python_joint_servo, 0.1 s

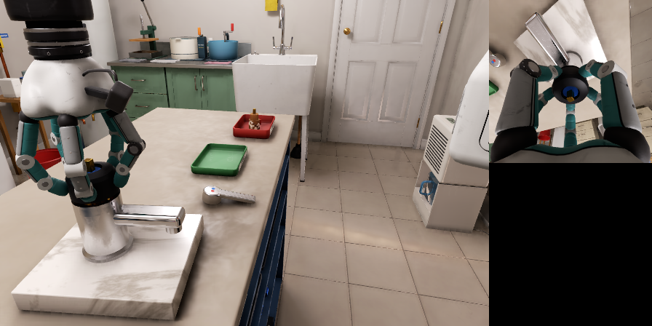R joints -36 40 93 0 46 -1, 528 342 144, 0 0 -100, 80 60 0, 52, tips 0 -35 146, 33 -11 146, 20 27 145, -20 27 146, -33 -10 145. Torso joints 758. Base. Camera 150 504 333, 56 -71 -43, -79 -61 -1
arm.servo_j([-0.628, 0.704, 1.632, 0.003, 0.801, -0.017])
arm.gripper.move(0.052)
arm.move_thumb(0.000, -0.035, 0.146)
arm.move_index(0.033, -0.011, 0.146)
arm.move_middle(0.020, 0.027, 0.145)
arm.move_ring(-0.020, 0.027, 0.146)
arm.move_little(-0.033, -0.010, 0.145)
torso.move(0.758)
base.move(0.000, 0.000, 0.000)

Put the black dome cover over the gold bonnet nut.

arm.servo_j([-0.629, 0.714, 1.634, 0.004, 0.789, -0.017])
arm.gripper.move(0.037)
arm.move_thumb(0.000, -0.010, 0.133)
arm.move_index(-0.002, -0.001, 0.126)
arm.move_middle(-0.001, -0.002, 0.126)
arm.move_ring(0.003, -0.001, 0.125)
arm.move_little(-0.001, -0.002, 0.128)
